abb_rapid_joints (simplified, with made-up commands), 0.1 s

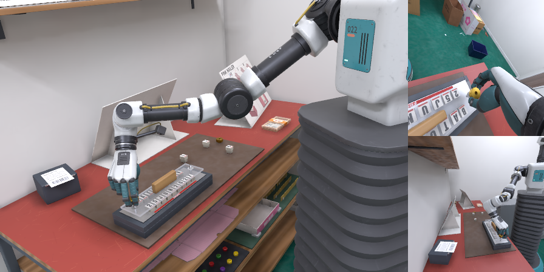R joints 48 11 47 43 -86 -77, 592 -237 100, 0 0 -100, 35 94 0, 22, tips 15 28 124, 23 64 125, 6 66 125, -10 42 59, -21 40 53. Torso joints 444. Base. Camera 641 618 637, -28 -87 -40, -94 33 -7
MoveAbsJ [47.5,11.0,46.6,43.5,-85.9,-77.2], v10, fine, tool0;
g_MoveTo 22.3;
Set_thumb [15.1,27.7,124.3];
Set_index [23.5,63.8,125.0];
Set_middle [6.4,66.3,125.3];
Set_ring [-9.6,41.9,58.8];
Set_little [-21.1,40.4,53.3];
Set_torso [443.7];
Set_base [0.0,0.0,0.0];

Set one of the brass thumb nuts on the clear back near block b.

MoveAbsJ [47.6,10.9,45.5,43.5,-85.1,-77.9], v50, fine, tool0;
g_MoveTo 7.1;
Set_thumb [16.1,35.7,122.3];
Set_index [23.6,60.6,124.5];
Set_middle [6.4,62.8,124.3];
Set_ring [-10.1,41.9,59.1];
Set_little [-21.0,40.4,53.7];
Set_base [-0.1,0.1,0.0];
